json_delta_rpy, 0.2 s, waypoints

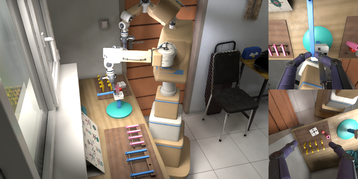R 406 -241 349, 0 1 -100, -12 99 1, 90, tips 0 -53 146, 0 53 147. L 395 142 212, -11 -1 -99, 44 -89 -4, 5, tips 0 10 144, 0 -12 146. Base. Camera -56 1467 1177, 18 -80 -57, -98 -22 -1

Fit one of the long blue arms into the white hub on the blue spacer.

{"right": {"position": {"x": -0.1, "y": -0.3, "z": 0.0}, "grip": 0.72, "thumb": {"thumb_x": 0.0, "thumb_y": -0.5, "thumb_z": 0.1}, "index": {"index_x": 0.0, "index_y": 0.1, "index_z": 0.0}}, "left": {"position": {"x": 6.6, "y": -19.8, "z": -3.7}, "rotation": {"roll": 0.2, "pitch": -0.6, "yaw": 0.0}, "grip": 0.00, "thumb": {"thumb_x": 0.0, "thumb_y": -28.7, "thumb_z": -17.8}, "index": {"index_x": 0.0, "index_y": 42.6, "index_z": -31.4}}}
